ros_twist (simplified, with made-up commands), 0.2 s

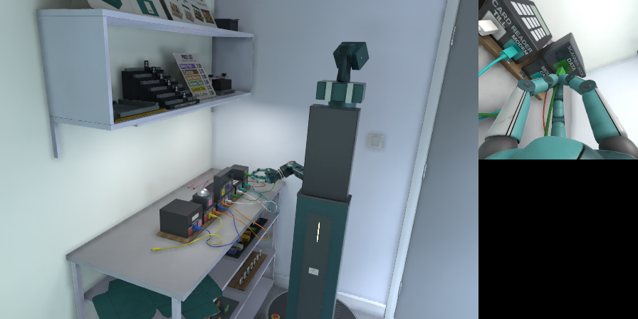R 223 485 947, 0 99 -17, 87 9 49, 0, tips 0 -9 153, 7 4 153, -8 5 153. Base. Camera -1651 -214 1671, 88 37 -30, 40 -91 4

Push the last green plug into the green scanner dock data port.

twist: {linear: {x: 0.000, y: 0.006, z: 0.009}, angular: {x: 0.00, y: 0.00, z: 0.00}}
gripper: {position: 0.032}
thumb: {thumb_x: 0.000, thumb_y: 0.000, thumb_z: 0.000}
index: {index_x: 0.000, index_y: 0.000, index_z: 0.000}
middle: {middle_x: 0.000, middle_y: 0.000, middle_z: 0.000}
cmd_vel: {linear: {x: 0.000, y: 0.000}, angular: {z: 0.00}}
